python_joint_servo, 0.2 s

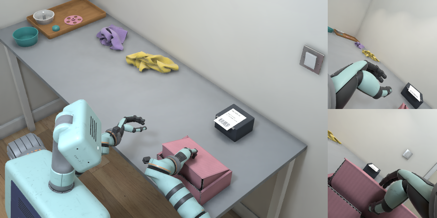R joints 67 32 -56 118 37 -109 115, 554 0 876, 44 17 -88, 89 -1 45, 48, tips 13 4 105, 18 63 105, 4 67 105. L joints 19 17 -13 142 2 -87 138, 517 198 937, 86 -46 -23, -47 -88 0, 22, tips 13 -23 104, 18 -57 105, 3 -57 105. Torso joints 151. Base. Camera -198 -749 2070, 49 57 -67, 76 -66 0
right.servo_j([1.177, 0.558, -0.975, 2.059, 0.652, -1.897, 2.013])
right.gripper.move(0.048)
right.move_thumb(0.013, 0.004, 0.105)
right.move_index(0.018, 0.063, 0.105)
right.move_middle(0.004, 0.067, 0.105)
left.servo_j([0.339, 0.289, -0.228, 2.482, 0.031, -1.524, 2.408])
left.gripper.move(0.022)
left.move_thumb(0.013, -0.023, 0.104)
left.move_index(0.018, -0.057, 0.105)
left.move_middle(0.003, -0.057, 0.105)
torso.move(0.151)
base.move(0.000, 0.000, 0.000)

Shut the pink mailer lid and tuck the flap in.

right.servo_j([1.171, 0.545, -0.940, 2.056, 0.743, -1.936, 2.005])
right.gripper.move(0.034)
right.move_thumb(0.013, 0.008, 0.105)
right.move_index(0.018, 0.061, 0.105)
right.move_middle(0.003, 0.066, 0.105)
left.servo_j([0.340, 0.289, -0.228, 2.482, 0.032, -1.525, 2.408])
left.move_thumb(0.012, -0.022, 0.104)
